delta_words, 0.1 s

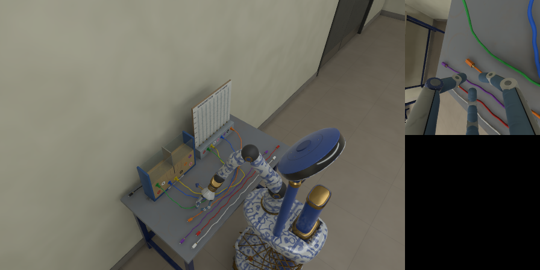R -66 1680 955, -53 75 -39, 63 66 41, 27, tips 0 -21 147, 19 11 147, -19 11 146. Base. Camera 1768, -2 72 69, 100 3 0

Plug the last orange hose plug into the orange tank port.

R left 14 down 20 near 16 ccw 1 tipleft 1 open 1t500500500i500500500m499500500 B500500500
